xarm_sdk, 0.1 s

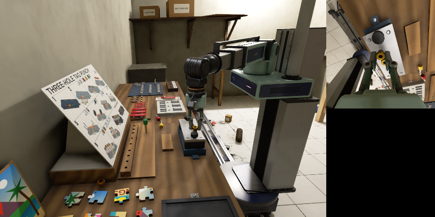R 498 421 98, -1 0 -100, 94 -34 -1, 21. Base. Camera 648 1079 443, -3 -93 -37, -100 5 -3
arm.set_servo_cartesian([498.1, 421.2, 98.4, -179.7, 0.3, 69.9])
arm.set_gripper_position(182)
base.move(0.0, 0.0, 0.0)

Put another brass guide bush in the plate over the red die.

arm.set_servo_cartesian([498.3, 420.7, 94.4, -179.3, 0.3, 69.9])
arm.set_gripper_position(114)
base.move(0.0, 0.2, 0.0)
